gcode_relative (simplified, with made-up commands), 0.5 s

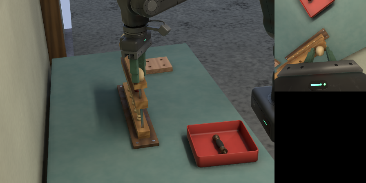R 587 169 210, 0 0 -100, 43 90 0, 39. Base. Camera 620 1335 736, -2 -90 -44, -100 5 -6

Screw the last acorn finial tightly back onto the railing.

G91 G1 X-0.2 Y0.0 Z0.4 A0.1 B0.0 C64.1 S38.6
